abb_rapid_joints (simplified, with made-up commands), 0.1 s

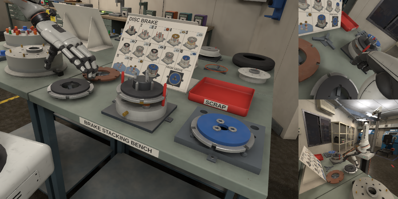R joints -27 28 100 -61 89 107, 570 116 962, -1 -2 -100, 1 -100 2, 136, tips 21 -38 162, 30 170 161, 5 171 162, -18 172 157, -40 168 130. Torso joints 562. Base. Camera -93 -377 1264, 86 22 -46, 28 -96 7
MoveAbsJ [-27.4,28.5,99.8,-60.7,88.7,107.2], v10, fine, tool0;
g_MoveTo 136.3;
Set_thumb [20.9,-38.4,161.9];
Set_index [30.2,170.4,161.5];
Set_middle [5.2,171.4,162.1];
Set_ring [-17.9,172.4,157.4];
Set_little [-40.5,167.8,129.6];
Set_torso [562.4];
Set_base [0.0,0.0,0.0];

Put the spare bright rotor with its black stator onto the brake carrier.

MoveAbsJ [-27.5,29.4,100.1,-60.4,87.6,108.3], v40, fine, tool0;
Set_thumb [21.4,-38.9,160.9];
Set_index [30.2,169.7,162.0];
Set_little [-40.8,167.8,129.3];
Set_base [0.1,-0.1,0.0];
